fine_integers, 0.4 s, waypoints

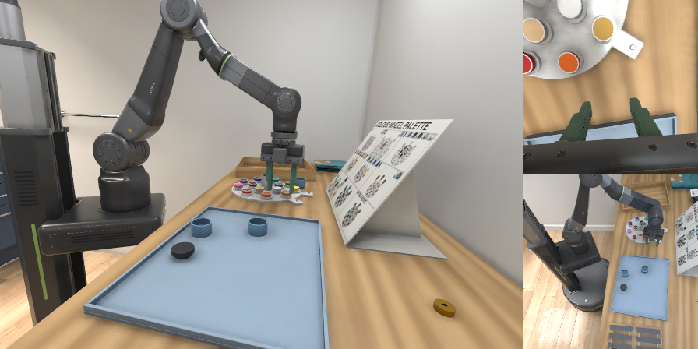R 491 -260 68, 0 0 -100, 81 -59 0, 52. Camera 227 -847 249, 32 92 -22, 95 -32 5
49139,-26025,6789,-27995,-14249,-75,5160

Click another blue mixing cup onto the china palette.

39098,-37842,5734,-27448,-15365,33,5160
